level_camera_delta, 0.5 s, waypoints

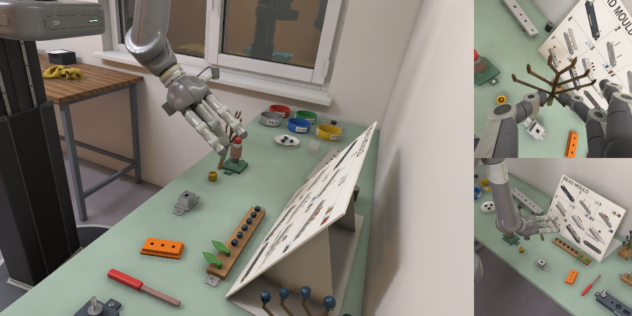R -9 317 703, 67 72 -19, 20 -42 -88, 21, tips 0 -24 175, 30 94 177, 0 21 177, -30 95 176. Camera 494, 4 46 89, 100 -9 0

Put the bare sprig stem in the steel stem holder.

R429528472526557468485t500509497i500500500m500485495r500500500
